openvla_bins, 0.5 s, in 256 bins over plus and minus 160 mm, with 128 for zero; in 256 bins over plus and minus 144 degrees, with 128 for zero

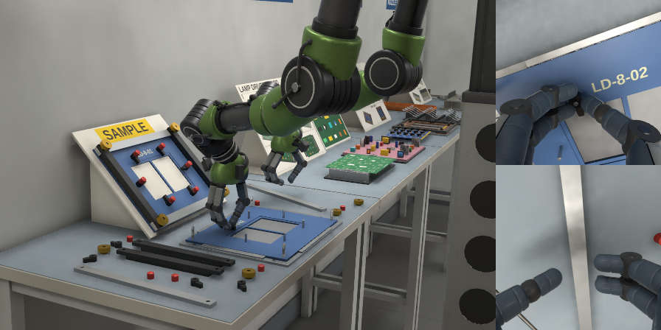R 96 50 1767, -4 98 21, -77 10 -63, 29, tips 0 -24 130, 12 22 130, -12 22 130. L -42 123 1461, -3 98 22, 78 -12 62, 4, tips 0 11 145, 12 -10 147, -12 -10 147. Base. Camera 468, 3 -98 -22

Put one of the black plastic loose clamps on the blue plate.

128 128 128 128 128 128 60 128 128 128 128 128 128 128 128 128 128 129 128 128 128 128 0 128 128 128 128 128 128 128 128 128 128 128 128
